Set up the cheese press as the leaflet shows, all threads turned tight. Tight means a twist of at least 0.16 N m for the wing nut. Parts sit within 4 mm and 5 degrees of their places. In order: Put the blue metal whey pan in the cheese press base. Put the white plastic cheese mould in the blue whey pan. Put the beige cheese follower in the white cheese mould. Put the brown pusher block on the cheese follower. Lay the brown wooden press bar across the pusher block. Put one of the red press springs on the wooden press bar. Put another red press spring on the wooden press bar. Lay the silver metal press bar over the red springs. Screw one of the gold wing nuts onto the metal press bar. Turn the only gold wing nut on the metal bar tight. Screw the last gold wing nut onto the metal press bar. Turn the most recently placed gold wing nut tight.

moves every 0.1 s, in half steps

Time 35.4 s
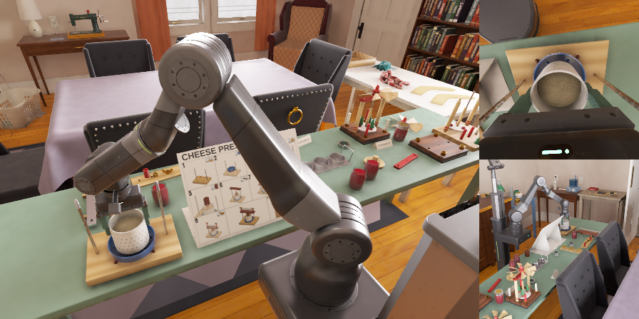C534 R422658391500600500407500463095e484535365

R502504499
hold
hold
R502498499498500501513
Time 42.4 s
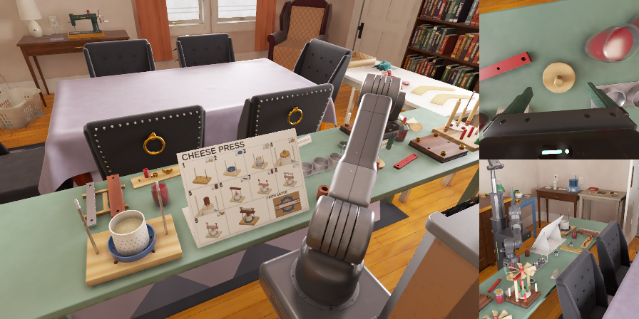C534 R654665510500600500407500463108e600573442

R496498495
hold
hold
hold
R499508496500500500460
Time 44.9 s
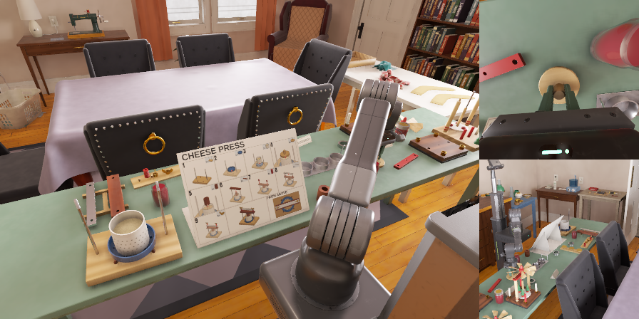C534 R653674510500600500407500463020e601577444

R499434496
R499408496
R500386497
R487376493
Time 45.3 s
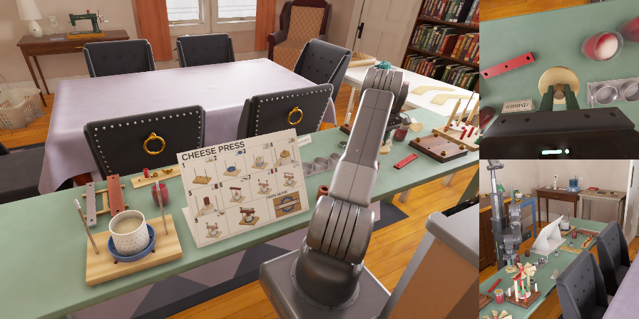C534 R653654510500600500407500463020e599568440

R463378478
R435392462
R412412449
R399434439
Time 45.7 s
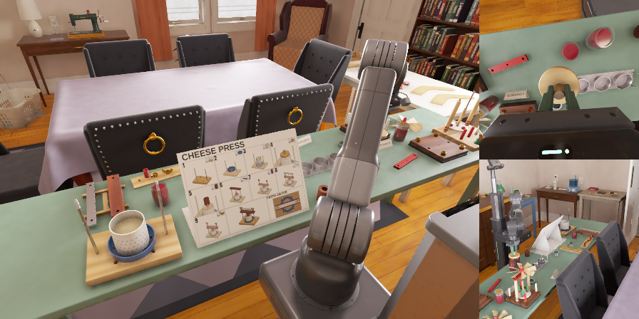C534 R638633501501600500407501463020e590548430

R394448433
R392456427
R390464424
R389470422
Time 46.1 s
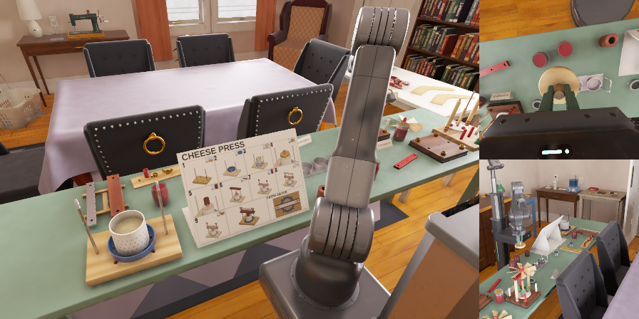C534 R615624486501600500407501463020e575528414

R390474421
R392476419
R392480419
R391482418
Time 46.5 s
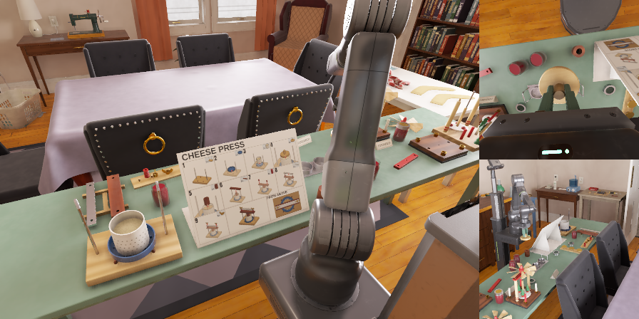C534 R592620469501600500407501463020e563516396

R392484417
R392486417
R392488417
R391490418
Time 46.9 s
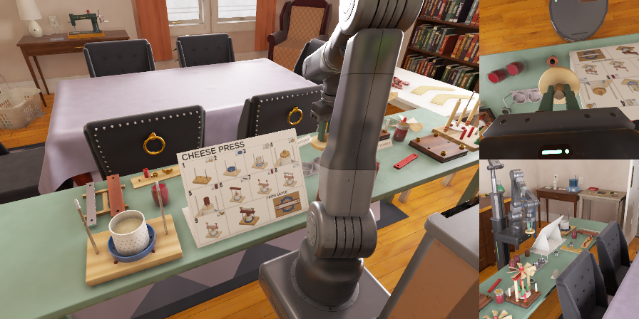C534 R569617451501600500407501463020e555510377

R391490418
R391492418
R391492418
R391492418
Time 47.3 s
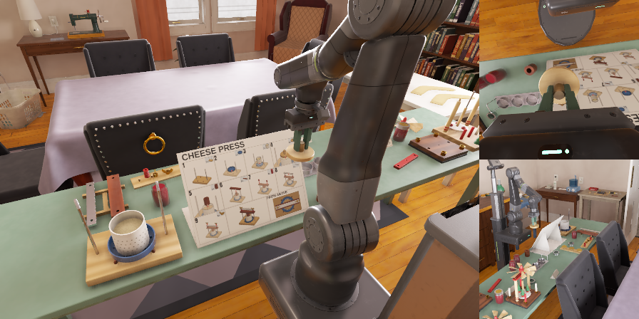C534 R546616433501600500407501463020e554507358

R389492419
R389494422
R387494423
R385492424
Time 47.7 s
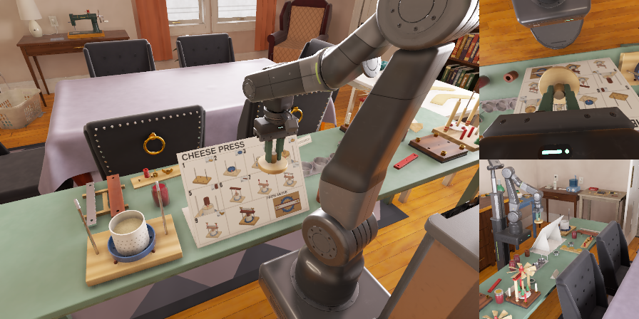C534 R523615416501600501407501463020e559507347

R385492424
R384494428
R382494430
R379494432
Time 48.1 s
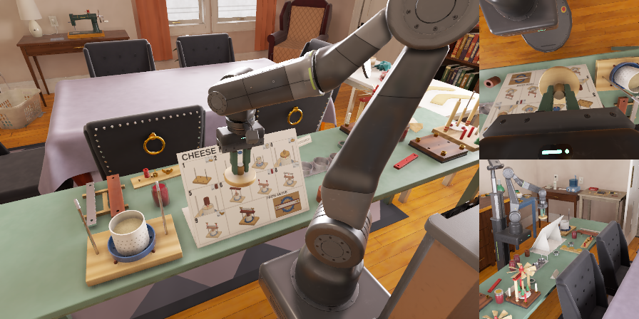C534 R499614400501600501407501463020e561507350

R376494435
R372494440
R371496445
R369500452
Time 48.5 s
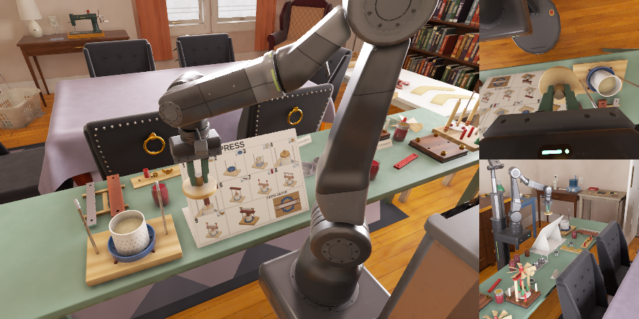C534 R473613388501600500407501463020e548507355

R365504460
R362510473
R363514487
R365522506
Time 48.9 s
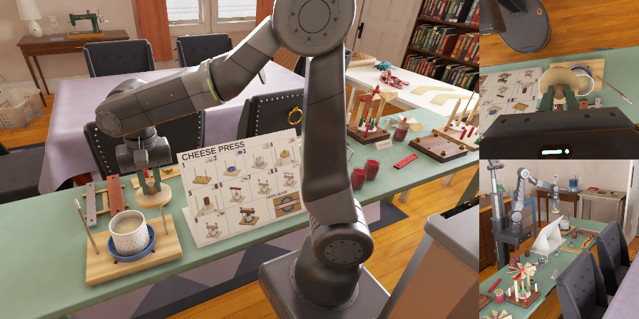C534 R444615383501600500407501463020e525511357

R370532525
R391544536
R419552540
R451552531
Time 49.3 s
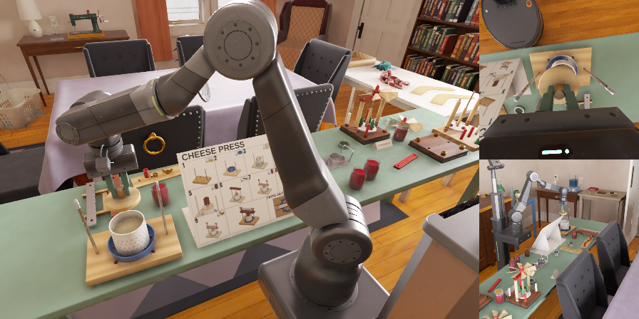C534 R424625389501600500407501463020e502521361

R475544517
R491528507
hold
hold
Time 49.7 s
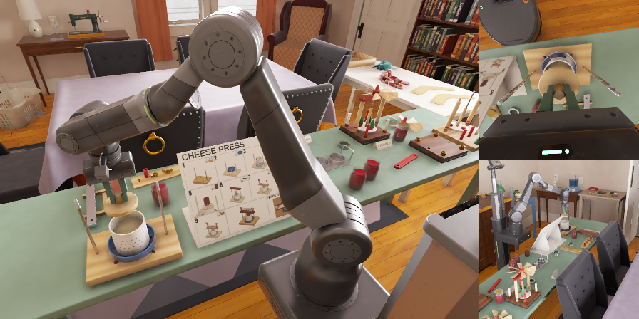C534 R422630391500600500407500463020e497525363

hold
hold
R503498500
R504500502
hold
hold
R503498500
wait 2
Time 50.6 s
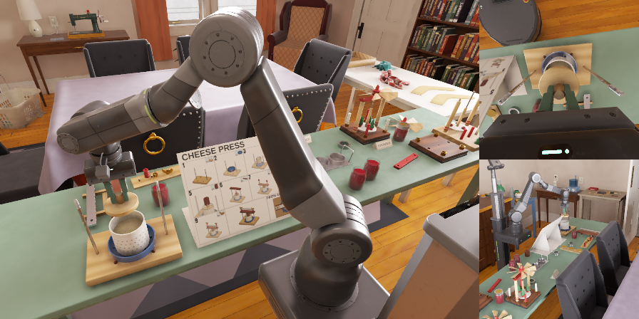C534 R422630391500600500407500463020e497525363

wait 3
R502510499
R502524499
R503542498
R504556499
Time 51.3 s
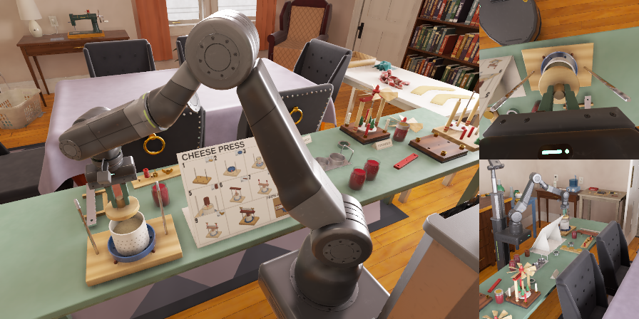C534 R422635391500600500407500463020e494526363

R503556500
R502544499
R502530499
R503520500
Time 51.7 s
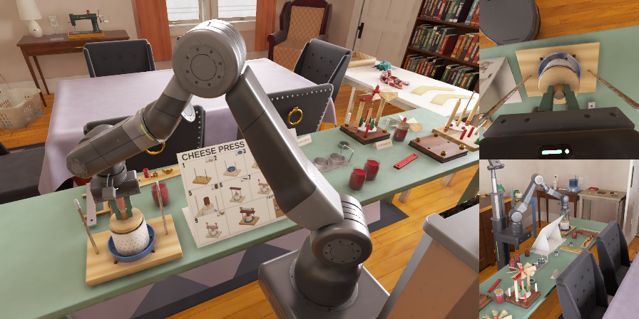C534 R422646391500600500407500463020e490530364

R503524500
R502530499
R502528499
R503522500
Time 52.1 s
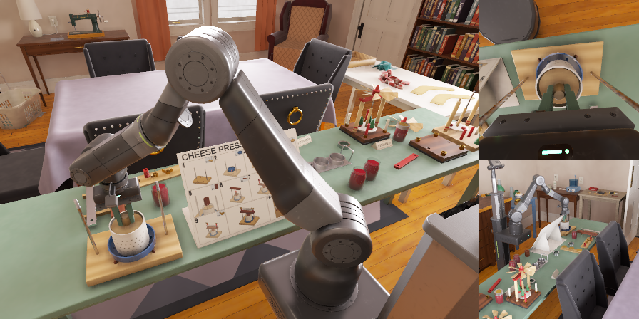C534 R422652391500600500407500463020e487532364

hold
R503502500
hold
hold
R502498499500500500535
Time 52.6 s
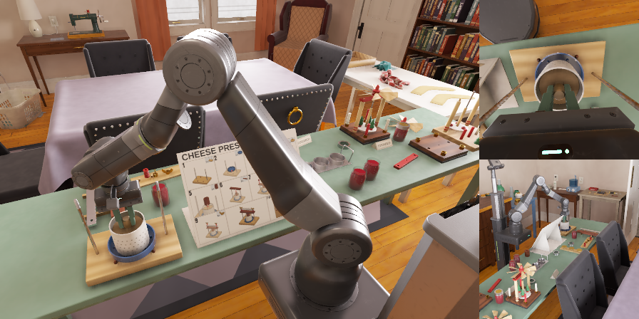C534 R422653391500600500407500463020e486533365

hold
hold
hold
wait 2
R503496500
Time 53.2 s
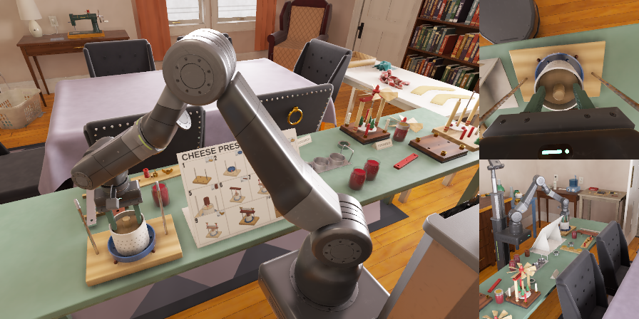C534 R422653391500600500407500463055e486533364

R503484500
R504468499
R505442496
R513424490
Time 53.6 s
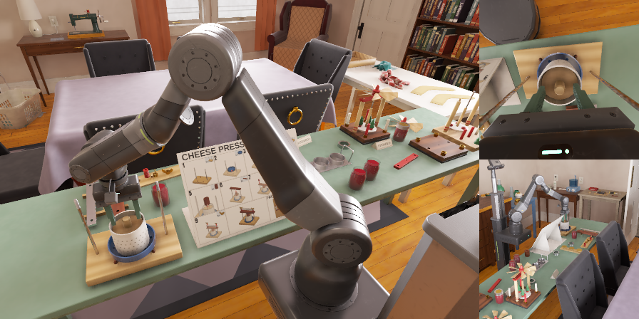C534 R422647391500600500407500463055e489530364

R542418472501498502500
R576426458501496502500
R607448462500494500500
R625474481499492498500
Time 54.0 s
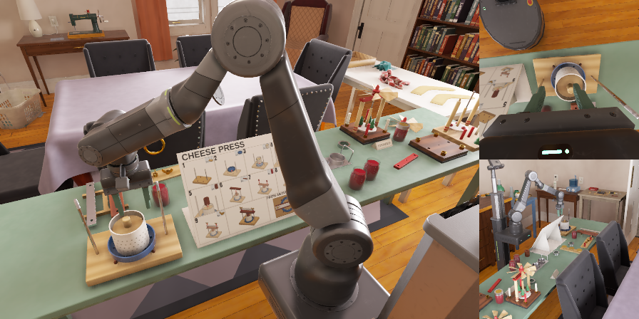C534 R437632384499600500408500460055e507518359

R632492504499490498500
R634500522500490500500
R631502538500490500500
R628502547499490498500
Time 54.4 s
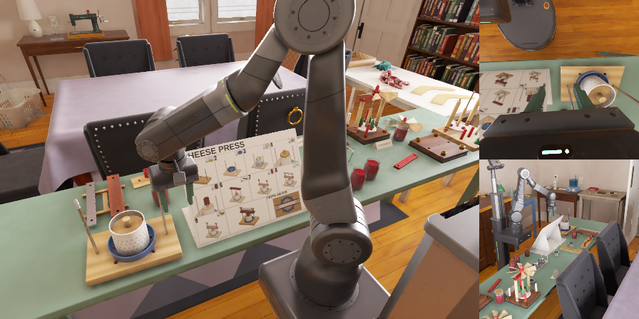C534 R465631388499600500411499454055e528511359

R626504554499490498500
R624504558502490499500
R622502562502490499500
R619502565502490499500
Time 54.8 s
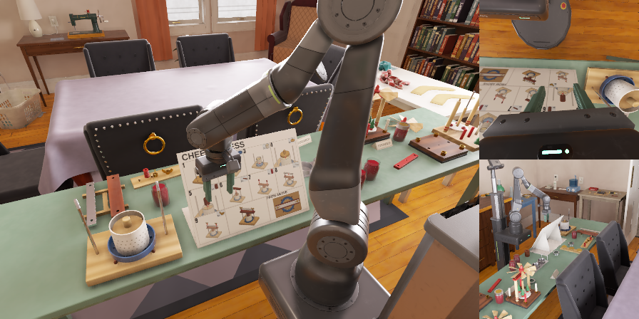C534 R491632400499600500415499447055e543508359

R618504568502490499500
R618504570502490499500
R618502570500490497500
R616502572500490497500
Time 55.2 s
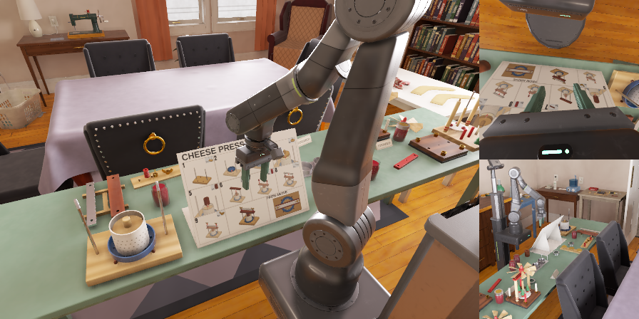C534 R516633414499600499419499441055e549507359

R618502573502490499500
R618504573502490499500
R619506572502490499500
R618508570502490496500
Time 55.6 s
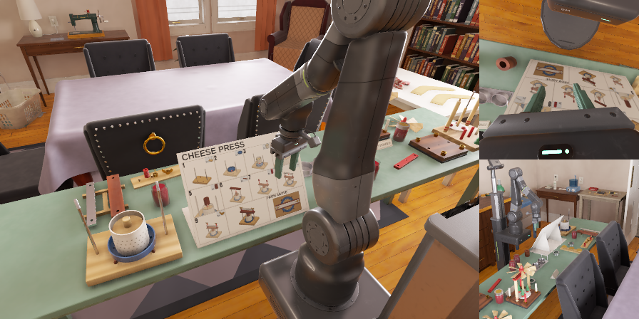C534 R541633429498600499424498435055e550508366

R618512570502490496500
R618520568502490499500
R618536563502490499500
R613550557500490497500
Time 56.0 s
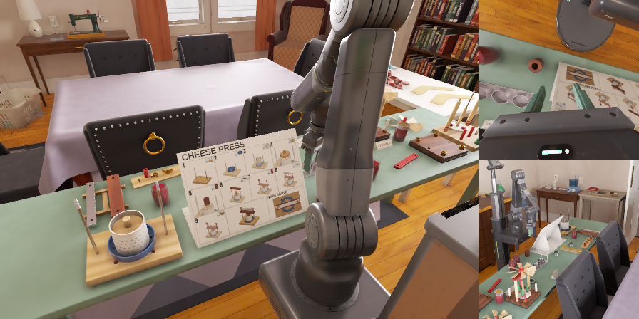C534 R566638442499600500429499430055e553511382

R593566544
R571578533502496499500
R543578520
R522568508
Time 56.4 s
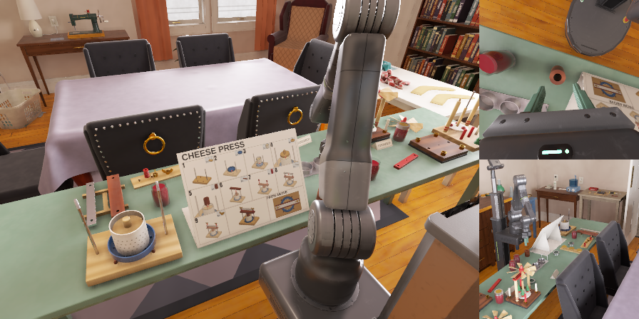C534 R581653450499600499431499427055e560519402

R507552502
R501536502
R500520500
R499506498
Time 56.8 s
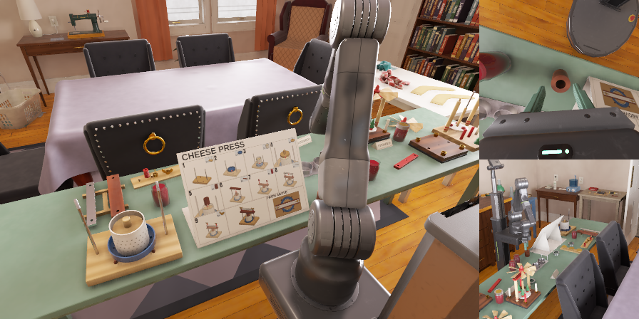C534 R582662450499600500431499427055e561523409

hold
hold
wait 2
R498498497
hold
